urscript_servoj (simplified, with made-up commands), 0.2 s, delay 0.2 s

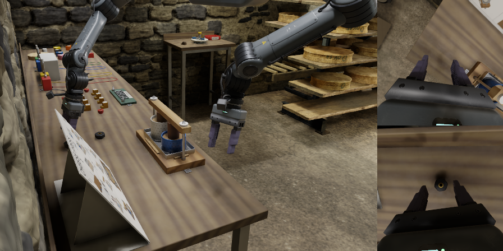R joints 42 47 -81 66 -33 -23 -72, 505 -404 80, 30 -8 -95, -25 -97 0, 64. L joints 61 56 -108 112 -39 -44 -48, 386 260 184, 32 1 -95, 3 -100 0, 57. Torso joints 732. Base. Camera 1142 736 653, -71 -57 -41, -63 78 1
right: servoj([0.7246, 0.8274, -1.4069, 1.1602, -0.5796, -0.4097, -1.2513])
right: rq_move(82)
left: servoj([1.0714, 0.9728, -1.8862, 1.9607, -0.6835, -0.7611, -0.8400])
left: rq_move(99)
set_torso([0.732])
set_base([0.000, 0.000, 0.0000])

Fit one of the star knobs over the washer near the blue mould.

right: servoj([0.7143, 0.7972, -1.4149, 1.1091, -0.5532, -0.3943, -1.2701])
left: servoj([1.0716, 0.9741, -1.8865, 1.9613, -0.6834, -0.7607, -0.8407])
set_base([0.000, 0.000, -0.0002])
